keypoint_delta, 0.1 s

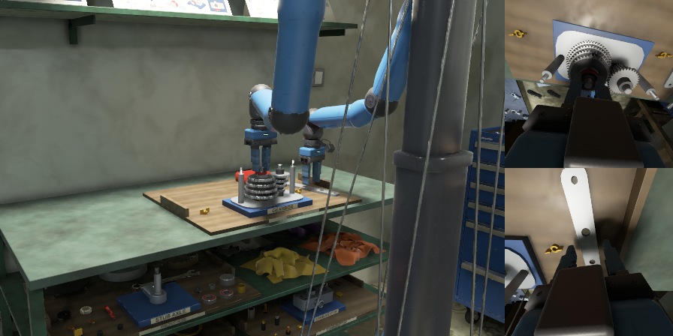R 218 433 1728, 0 100 0, 67 0 74, 52. L 30 340 1515, 0 100 -1, 82 0 57, 28. Base. Camera 483, 0 22 98, 100 -1 0

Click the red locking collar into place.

R500499499 L500498500514501510486501490 B500500500
